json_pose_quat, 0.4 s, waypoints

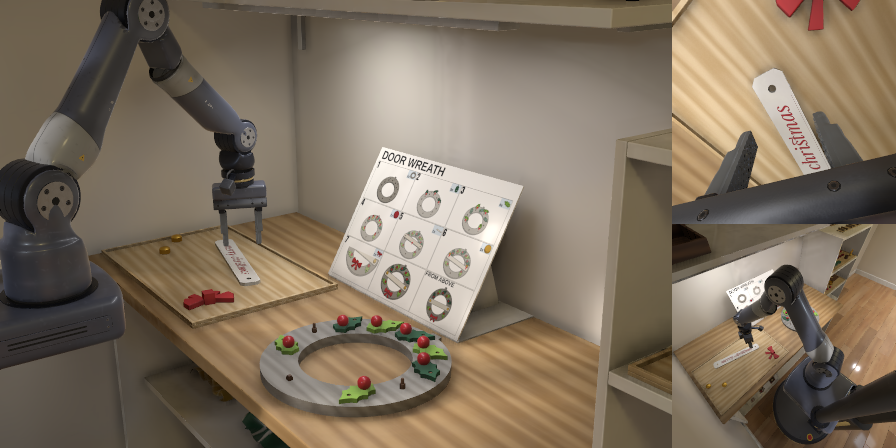R 494 123 895, 0 -1 -100, -91 41 0, 58. Base. Camera -244 -1414 1460, 51 80 -30, 84 -54 -3
{"arm": {"position": [0.494, 0.123, 0.895], "rotation": [0.003, 0.541, -0.841, 0.003], "gripper": 0.058}, "base": [0.000, 0.000, 0.000]}

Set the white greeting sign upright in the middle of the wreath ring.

{"arm": {"position": [0.521, 0.215, 0.870], "rotation": [0.003, 0.614, -0.789, 0.002]}}
